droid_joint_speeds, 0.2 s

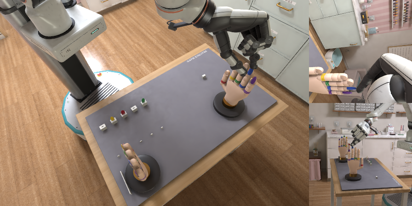R joints -8 36 89 -76 -20 22, 860 168 987, 68 -18 -71, 37 92 11, 5, tips 22 48 176, 22 86 178, 9 62 106, -14 57 94, -30 55 84. Torso joints 519. Base. Camera 885 -257 1373, -38 37 -85, 79 61 -8

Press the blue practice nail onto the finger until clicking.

[-0.01, -0.13, -0.04, -0.54, 0.02, 0.55, 0.97, 0.000, 0.000, 0.000, 0.000, 0.000, 0.000, 0.000, 0.000, 0.000, 0.000, 0.000, 0.000, 0.000, 0.000, 0.000, -0.001, 0.000, 0.000, 0.00]
